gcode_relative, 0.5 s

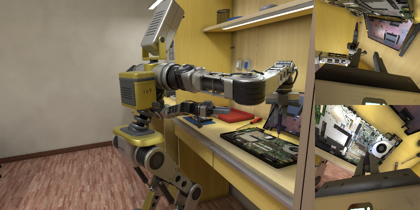R 293 -494 127, 0 0 -100, 46 -89 0, 13. L 260 -274 140, 46 -89 0, 89 46 0, 36. Base. Camera -572 -837 399, 58 78 -22, 80 -60 -5

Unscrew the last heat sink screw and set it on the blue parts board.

T1 G91 G1 X0.2 Y-0.2 Z-4.9 A0.0 B0.1 C-2.9 S0.4
